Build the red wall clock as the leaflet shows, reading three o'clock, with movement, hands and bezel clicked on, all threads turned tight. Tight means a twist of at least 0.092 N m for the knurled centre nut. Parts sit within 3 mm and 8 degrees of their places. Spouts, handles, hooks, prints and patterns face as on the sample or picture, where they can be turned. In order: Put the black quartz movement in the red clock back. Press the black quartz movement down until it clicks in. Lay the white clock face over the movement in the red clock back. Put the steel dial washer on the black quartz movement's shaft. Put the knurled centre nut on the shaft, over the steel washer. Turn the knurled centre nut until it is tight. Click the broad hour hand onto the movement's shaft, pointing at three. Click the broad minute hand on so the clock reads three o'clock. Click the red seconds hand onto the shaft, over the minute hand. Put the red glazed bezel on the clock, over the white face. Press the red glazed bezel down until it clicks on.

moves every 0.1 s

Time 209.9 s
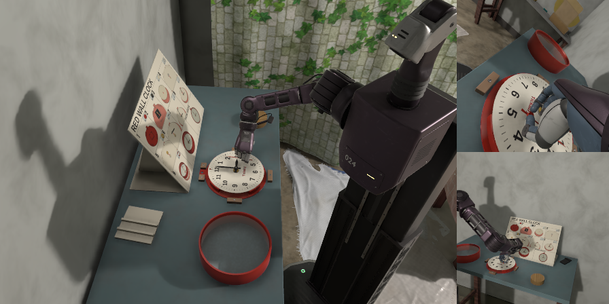C545 R523759493500600500481500402001t515529591i515548592m506536558r492534552l482533547e586691510

R479496485499494500500e475495508
R480500486499495500500e476498505
R485502489500496500500
R490502493
R494502496
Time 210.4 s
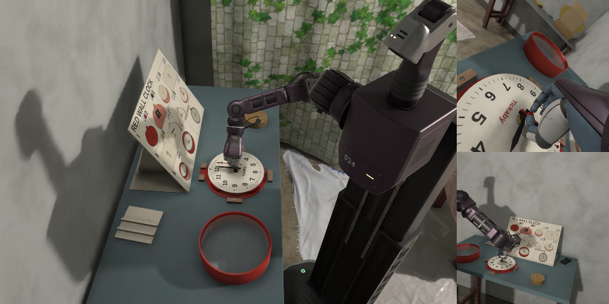C545 R515758486500600500490500401001t515529591i515548592m506536558r492534552l482533547e576691512

hold
hold
hold
R500503501500499500500t500503499r499501499
R500505501501497501500m500500499l500501499
R500506501501497501500
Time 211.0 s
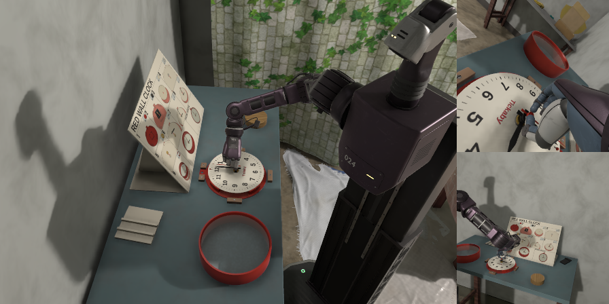C545 R514759485500600500491500400001t515529591i515548592m506536558r492534552l482533547e575691512

R500505501
R501503501501499500500
R501502501
R501502502500500500500
hold
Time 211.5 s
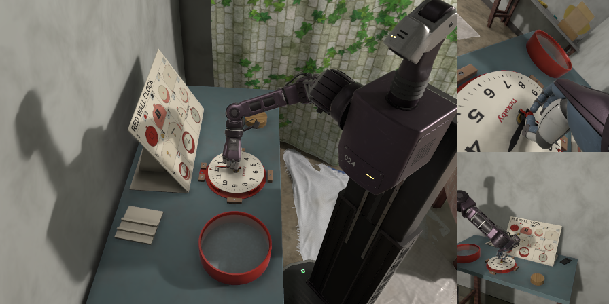C545 R514760485499600502493502400000t514529591i515548592m506536557r491535551l482534546e574692511

hold
R500501501500502500500
R500501501500504500500
R500501502500505500500
R501501502500505500500
